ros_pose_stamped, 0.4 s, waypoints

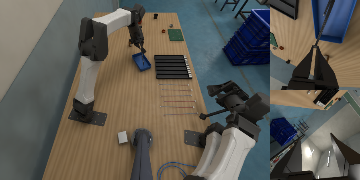R 275 -303 110, 94 9 -32, 10 85 51, 75. L 539 105 86, 42 -15 -90, -31 90 -30, 9. Camera -94 14 629, 50 10 -86, 20 -98 0
right_pose: {position: {x: 0.2752, y: -0.3031, z: 0.1098}, orientation: {x: 0.195, y: 0.789, z: 0.190, w: 0.551}}
right_gripper: {position: 0.0750}
left_pose: {position: {x: 0.5394, y: 0.1054, z: 0.0859}, orientation: {x: -0.188, y: 0.955, z: -0.119, w: 0.196}}
left_gripper: {position: 0.0090}

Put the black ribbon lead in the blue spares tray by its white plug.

right_pose: {position: {x: 0.2752, y: -0.3032, z: 0.1097}, orientation: {x: 0.195, y: 0.789, z: 0.190, w: 0.551}}
left_pose: {position: {x: 0.5313, y: 0.1071, z: 0.0451}, orientation: {x: -0.184, y: 0.959, z: -0.114, w: 0.182}}
left_gripper: {position: 0.0055}
